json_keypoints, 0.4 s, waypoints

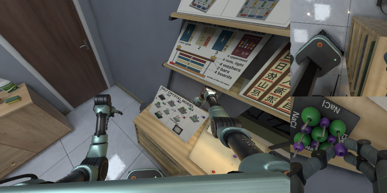R 622 -463 900, 18 2 -98, 25 97 6, 11, tips 0 -14 146, 12 15 147, -12 15 147. L 475 213 966, 0 0 -100, 73 -68 0, 126, tips 0 75 145, 12 -74 147, -12 -74 147. Base. Camera 132 -4 1619, 65 -3 -76, -4 -100 0
{"right": {"points": [600.6, -465.2, 1017.9, 618.3, -478.1, 898.9, 626.0, -448.1, 900.8], "thumb": [0.0, -13.6, 145.8], "index": [11.5, 14.6, 146.5], "middle": [-11.5, 14.5, 146.5]}, "left": {"points": [474.9, 213.1, 1085.9, 527.9, 163.0, 965.9, 421.2, 262.7, 965.9], "thumb": [0.0, 75.1, 145.4], "index": [11.5, -74.1, 146.5], "middle": [-11.5, -74.1, 146.5]}, "base": [0.0, 0.0, 0.000]}

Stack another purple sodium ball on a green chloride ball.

{"right": {"points": [602.1, -465.5, 1001.8, 621.8, -472.9, 883.2, 626.5, -453.5, 884.5], "thumb": [0.0, -8.4, 144.0], "index": [11.5, 11.4, 145.3], "middle": [-11.5, 9.6, 144.4]}, "left": {"points": [475.5, 212.5, 1086.1, 528.6, 162.3, 966.1, 421.9, 262.1, 966.1]}, "base": [-0.2, 0.4, 0.000]}
